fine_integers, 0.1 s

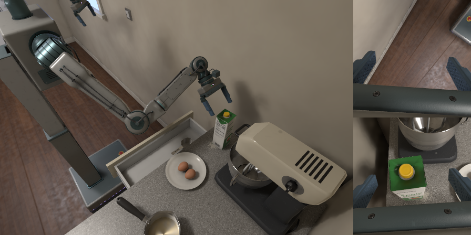R 552 -704 417, 3 -71 -70, -100 -4 0, 110. L 420 388 540, 26 -9 -96, -86 -47 -19, 110. Camera 13 -1096 1053, 40 55 -74, 78 -63 -4
55236,-70441,41721,17906,-17251,7514,11000,41975,38789,54017,-26103,15762,-4186,11000

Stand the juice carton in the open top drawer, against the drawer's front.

55362,-70457,41287,17994,-17178,7539,11000,41979,38813,54001,-26100,15758,-4199,11000
